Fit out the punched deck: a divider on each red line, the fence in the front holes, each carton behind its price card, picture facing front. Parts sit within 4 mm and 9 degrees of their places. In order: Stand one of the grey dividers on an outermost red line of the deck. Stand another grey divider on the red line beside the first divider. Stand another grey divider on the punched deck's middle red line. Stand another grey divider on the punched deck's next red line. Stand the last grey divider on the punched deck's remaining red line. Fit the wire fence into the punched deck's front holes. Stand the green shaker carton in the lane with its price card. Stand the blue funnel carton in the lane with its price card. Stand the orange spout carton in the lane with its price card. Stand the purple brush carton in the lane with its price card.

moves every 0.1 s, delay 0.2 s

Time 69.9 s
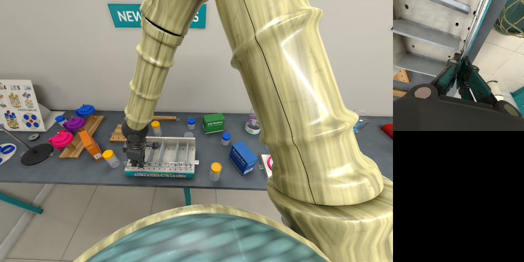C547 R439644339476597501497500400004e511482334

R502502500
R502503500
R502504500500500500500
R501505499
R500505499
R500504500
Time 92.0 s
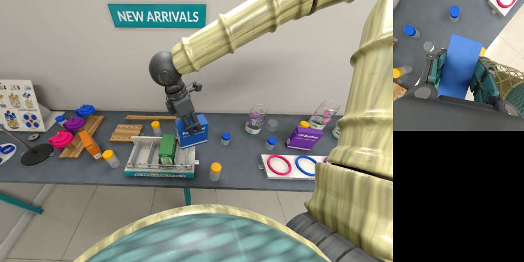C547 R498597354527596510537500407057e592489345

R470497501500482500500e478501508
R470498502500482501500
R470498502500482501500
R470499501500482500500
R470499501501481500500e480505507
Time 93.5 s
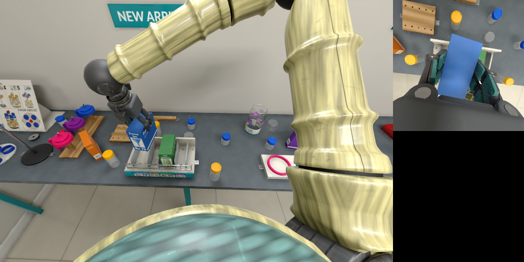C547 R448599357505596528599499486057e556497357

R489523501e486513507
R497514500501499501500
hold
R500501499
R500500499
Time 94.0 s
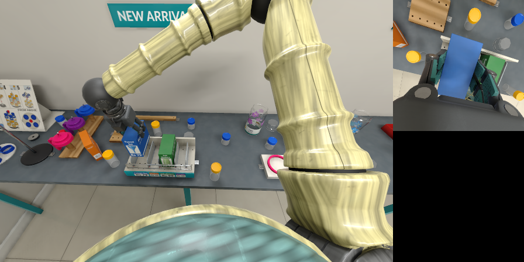C547 R439611357502596529600499497057e545504361

hold
hold
hold
R501499500
hold
hold
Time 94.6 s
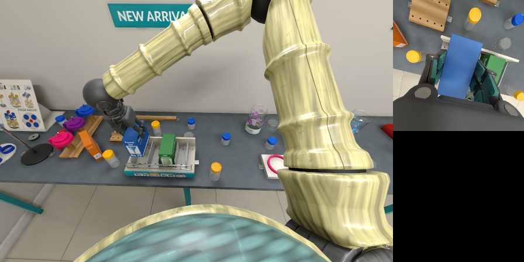C547 R440611357501596529600500497057e545504361

hold
hold
R499504499499500500500
R499509499498501500500
R499517500
R499524500499501499500e491513507
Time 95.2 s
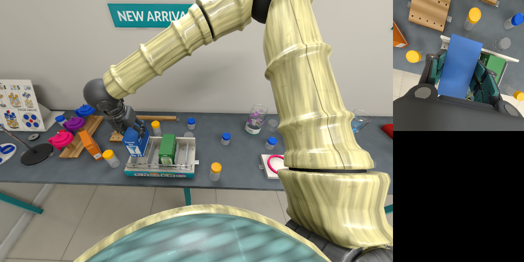C547 R440611357501596529600500497057e545504362

R500528499e491517509
R500528500
R500523500
R500516499
R500510499
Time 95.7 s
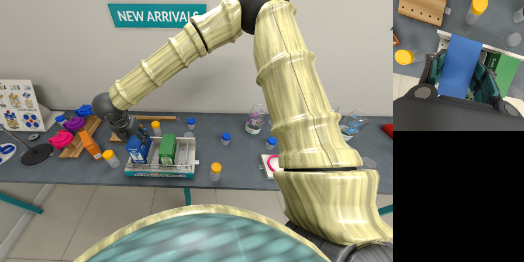C547 R440623357503596527600498495057e541511365

R500506500
R500503500
hold
hold
R500500500500500500508
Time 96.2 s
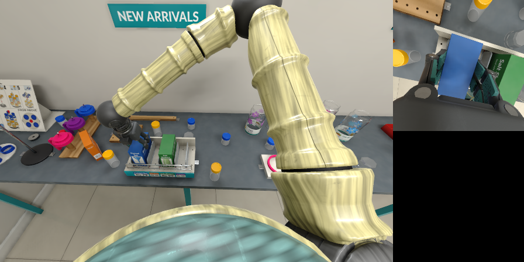C547 R440630357503596527600499495058e539513366

hold
hold
hold
R500496500e503502501
R500490500
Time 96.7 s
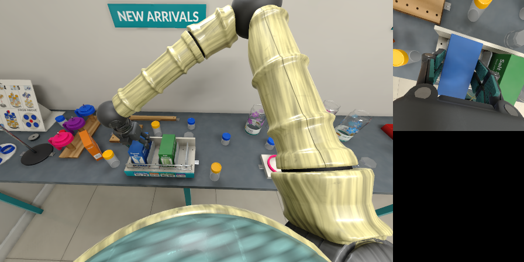C547 R440630357503596527600499495066e539513366

R500483500
R499475499
R491475500500498500500e502490495
R478480504500496500500e491497497
R465488506501492500500e478502498
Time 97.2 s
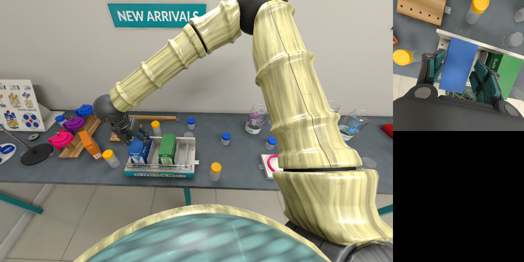C547 R440623357503596527600499495066e541509364

R455492508503487500500e471505498
R451495508503483501500e469509499
R450497509503482501500e469511499
R450499509503483501500e469513499
R449500508503483502500e470516499
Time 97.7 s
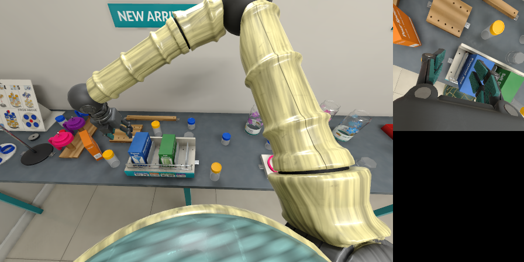C547 R423616359498596529599499511066e530511363

R448500508503482502500e471516498
R450501509503482502500e471517498
R450502509503482503500e472519498
R449503509503482503500e473521498
R453503508503485503500e473521497
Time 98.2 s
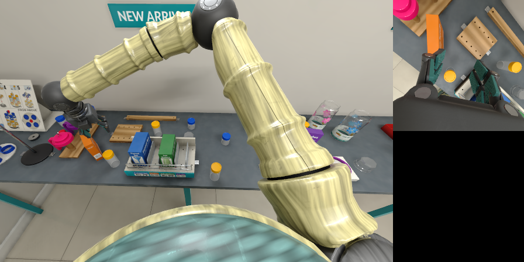C547 R395616364487594531591499542066e513519362

R461505507502491502500e475519496
R473507505501495501500
R486507502
R495506500
hold
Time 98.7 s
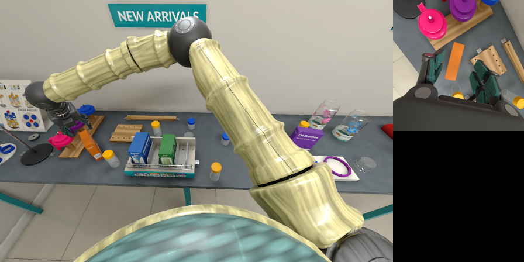C547 R372618368477593529577499563066e499530360

hold
hold
R500504500
R500510500
R500519500500500501500
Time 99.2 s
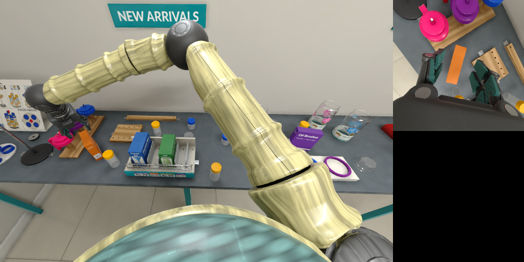C547 R369620369476593529577500564066e498531360

R500527500e498515504
R500530500e494517503
R500529500e494516502
R499521500e496511501
R500513499e498507501
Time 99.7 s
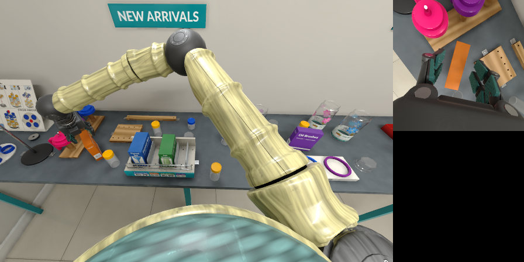C547 R369631369475592529577500564066e496536361

hold
hold
R500500500
hold
hold
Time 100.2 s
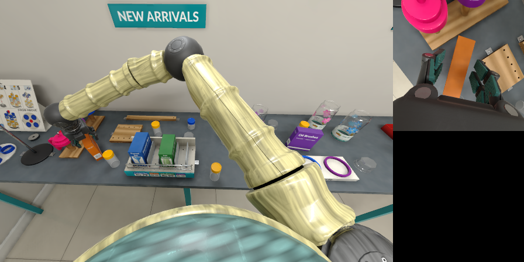C547 R369638369475592529577500564066e495540361

hold
R500499500500500500467
hold
hold
R500500500
hold
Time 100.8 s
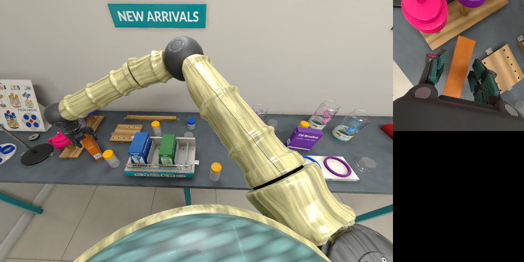C547 R369638369475592529577500564047e495540361

hold
R500496500
R500489500
R501476500500503500500e503487498
R504463499500507500500e504480496
R506459498500512500500e503475493
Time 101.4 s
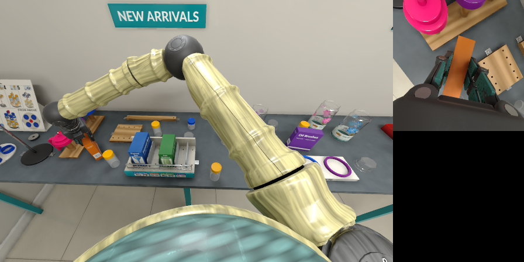C547 R369636369475592529577500564034e495538361

R508465498500516500500
R508473499500518500500
R509479499500519500500
R510482498500520500500e496485491
R511483498500519499500e497488493
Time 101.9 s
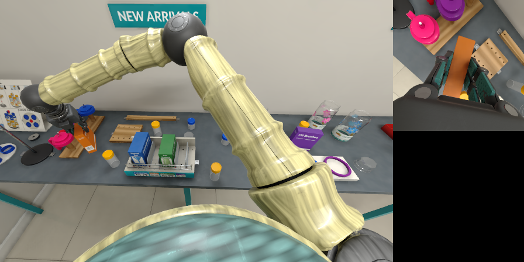C547 R372617369482592534590501544034e496526357

R512484499499519499500
R512485499500519500500
R513486498500519500500
R514486498500519500500e500489493
R514487498500519500500e500491495
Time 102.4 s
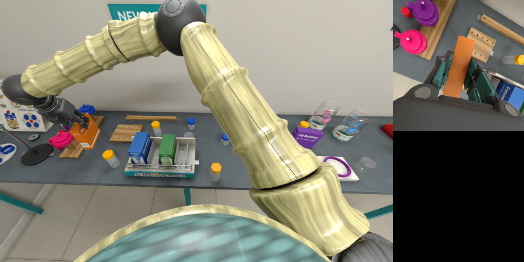C547 R379609368496592538600500509034e495518353

R515488498500519500500e500491495
R516488498500519500500
R516490498499519499500
R517490498499520499500
R517490498500520500500e503492497
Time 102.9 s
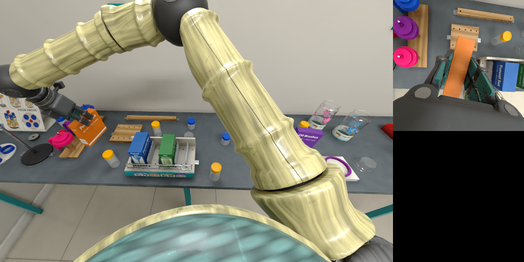C547 R386602367508592538597501476034e496512349

R517491497500519500500e505494499
R517491498500519500500e505494499
R518492498500519500500
R518492497500519500500
R518493497500519499500
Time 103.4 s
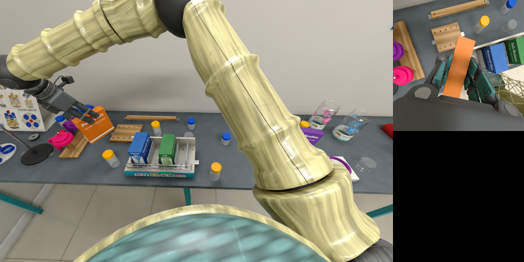C547 R396596366522592531580501440034e498507348

R518494497499519499500e506496501
R518494498499519500500e509496502
R518494498500519500500e510494501
R519494497500519500500e510494501
R518495496500519500500e510494502
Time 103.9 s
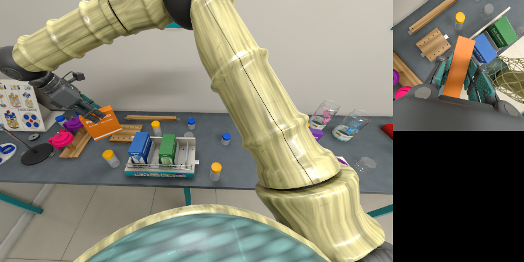C547 R406593364532592521553500415034e503503348

R518495497500519500500e511494502
R518495498499519499500
R519495497499519499500
R518495497500519500500
R518495497500519500500e516494503
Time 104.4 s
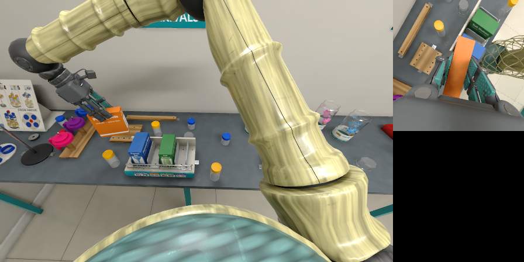C547 R416590363538592508520500402034e509500349

R519496497500519500500e517495504
R519496498500520500500
R518495497499520500500
R517494496499519500500
R518495497500519500500
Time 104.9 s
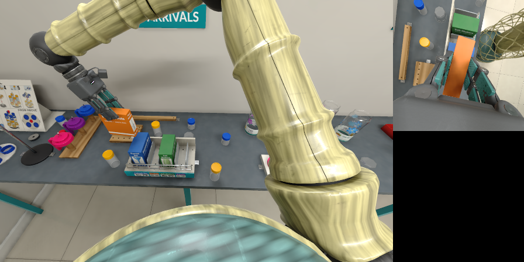C547 R426588361538592494483501401034e518496349

R518495498500519500500e521494501
R518495498499519500500
R519496497499519500500
R518495497500519500500
R518494496500519500500
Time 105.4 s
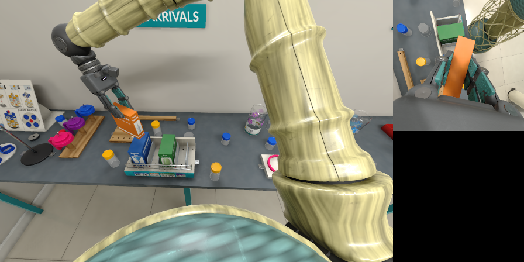C547 R436585360533592480449500414034e529491349

R518495497500519500500e523492499
R518496498499519500500e524494499
R518497498499519500500e523493497
R517501498500519500500e522493496
R514506497500519500500e519495497
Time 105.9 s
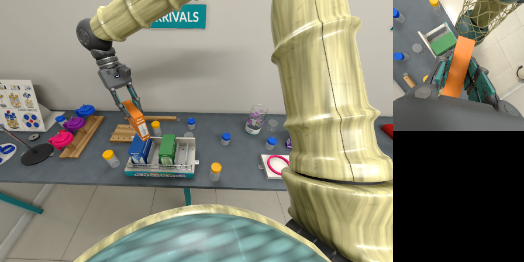C547 R446583358524592470421500438034e541486348

R511512498500519500500e516498499
R508516499500519500500
R506519500500519500500
R505522499500519500500
R504527499500518500500
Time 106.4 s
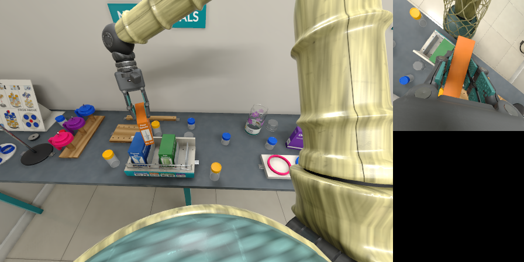C547 R453587357512592463404500471034e552483346

R503534500500517500500e502508507
R501534500500512500500
R500527500500506500500
R500515500
R500505499
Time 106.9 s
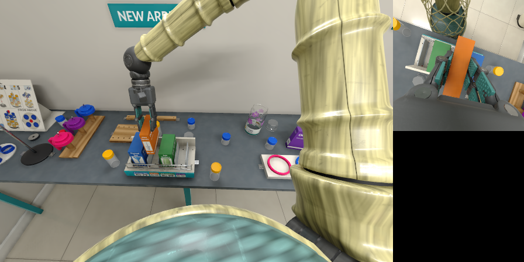C547 R455603357500592461400501502034e553486349

R500500499500500501500
hold
hold
R499504499
R499509498499500499500
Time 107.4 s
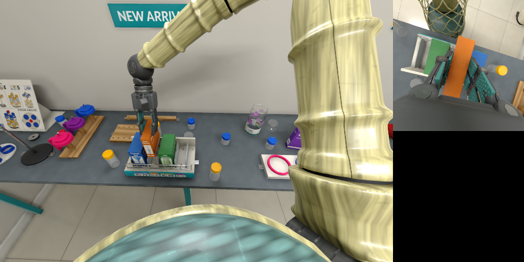C547 R455608357499592461400500504034e552487350

R500516499
R499523500e493513511
R499528499499500500500
R500528500
R500522500
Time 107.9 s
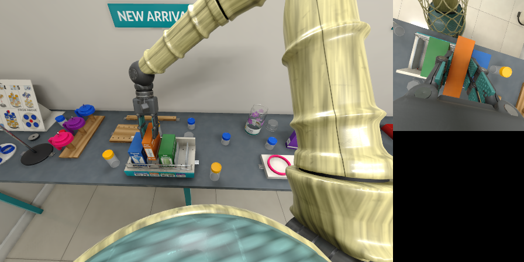C547 R455615356500592460400501503034e550491353

R500516500
R500510499
R500506500
hold
hold
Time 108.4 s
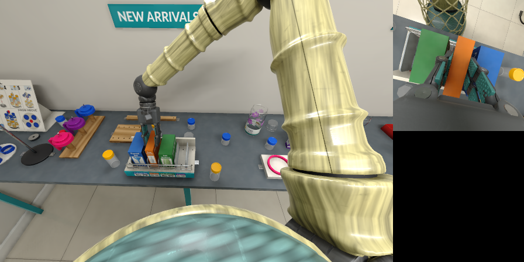C547 R455626356500591459400501503034e546497357

hold
R500500499500500500503
hold
R500496500
R500489500
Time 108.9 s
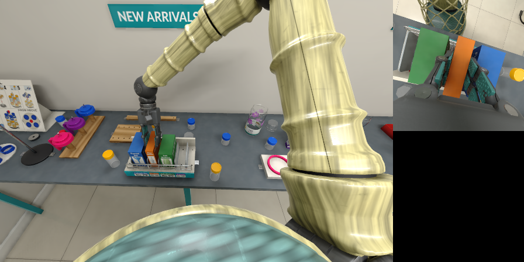C547 R455626356500591459400501503037e546497357

R500481500e507492494
R500475499e509489492
R508476500500499500500e514488492
R520482502e522489493
R534489504501498500500e531491493
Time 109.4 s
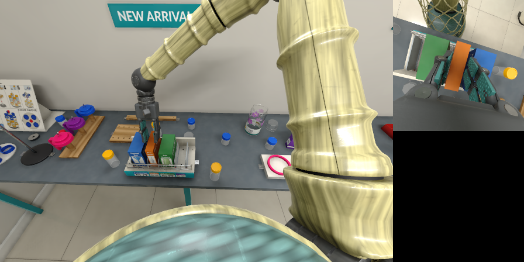C547 R456617356500591460400501503037e548493354

R546493505503495500500e538490491
R552494506504493500500e540489488
R553496505505491499500e540490487
R553497505506488500500
R553498506507487500500
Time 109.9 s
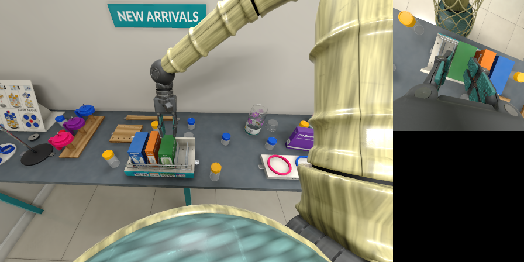C547 R475613358502593463400500497037e566487349

R554498507507486500500e542493482
R553498506507486501500e545497482
R554499506507486501500e547498480
R554500506507487501500e548500478
R553500506507487502500e551504476
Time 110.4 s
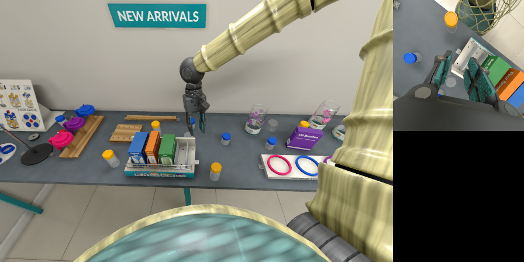C547 R504611362507597476404500473037e591483340

R553499507507486502500e553508474
R554499507506486502500e555512471
R554500506506487502500e557517469
R554500506507487503500e560522465
R554500506506486503500e561528462
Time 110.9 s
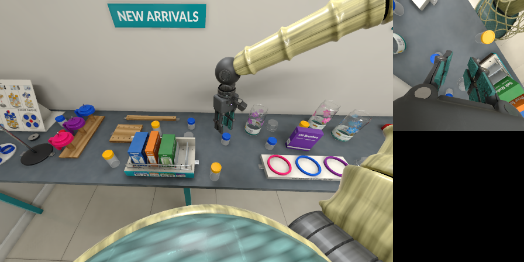C547 R536611365505599490415500448037e620487326

R553500506506487503500e560535460
R551500506505488503500e556540460
R544500505504489502500e551546465
R529500504503492501500e543555478
R517500503502495500500e535563490
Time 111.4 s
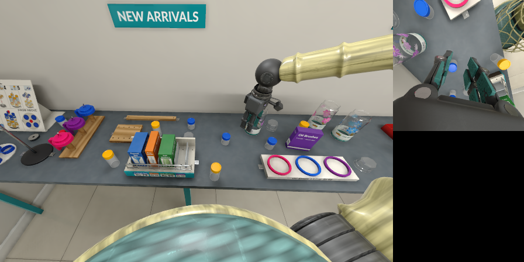C547 R564611368498600501429499429037e654505305

R513501502501496500500e530569494
R514500502501497501500e526571493
R515500502502497501500e520566492
R514500502502497500500e514558493
R513500501501497500500e509553494
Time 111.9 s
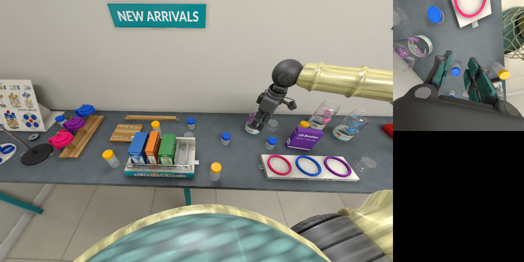C547 R573612369495600504436500423037e674541297

R516500502501496501500
R521500502501495502500
R525501503502494502500e503561485
R526501503502494502500e501547483
R530500503502493502500e501542479
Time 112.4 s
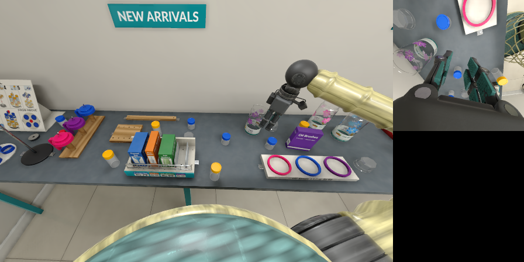C547 R584612371490599506443500418037e679576292

R540500504503490503500e502539471
R550501505503487505500e502531466
R555501505503487505500e504519464
R555501505503487505500e504508468
R553501506502487505500e503506475
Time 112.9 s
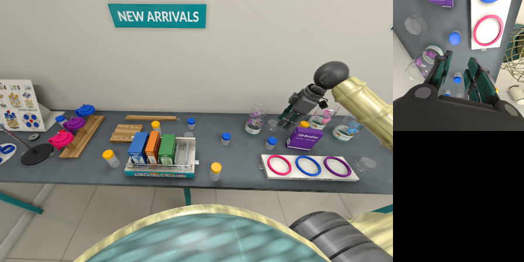C547 R605612373480598508459500409037e680600279

R552500506502489504500e503500480
R551501505501491503500e502500485
R548501505501494502500e501501489
R541502505501497501500e500503493
R529504503500498500500e500502496
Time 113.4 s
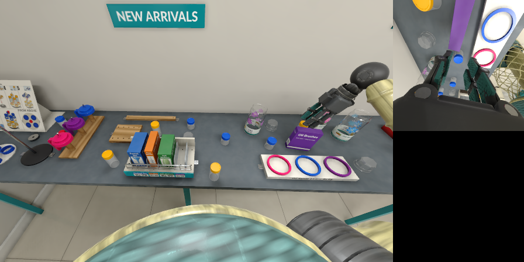C547 R634613376469595507478500402037e680604265

R515505501e500501497
R503504500e500501497
Re500501498
hold
hold
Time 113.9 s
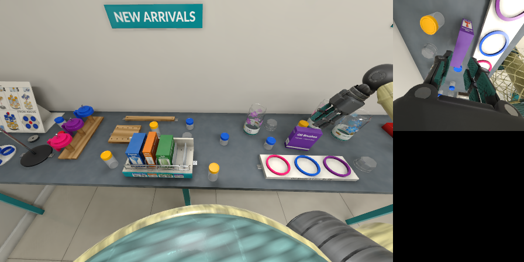C547 R643617376468595506480500402037e677605262

R496498499
R496500500500500499529
R495503500
R495507501
R495513502
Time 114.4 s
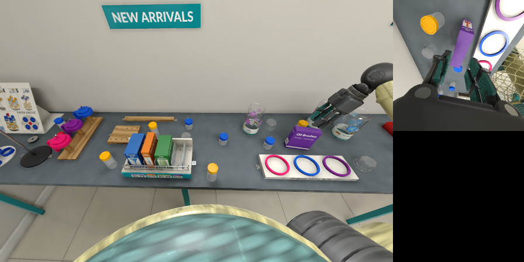C547 R640617376469595506480500402051e675605262

R496519502
R498525501
R499527501e498510493
R500524500e497512494
R501518500e498508495
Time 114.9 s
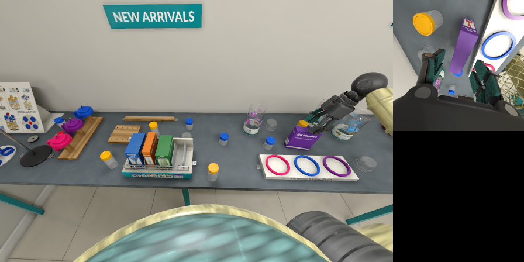C547 R639626377469595506480500402066e676605260

R501512500
R501508500
hold
hold
hold
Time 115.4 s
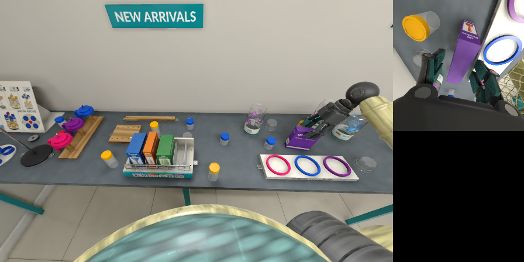C547 R641633377469595506480500402066e678608259

hold
R499501500
hold
R499501500
hold
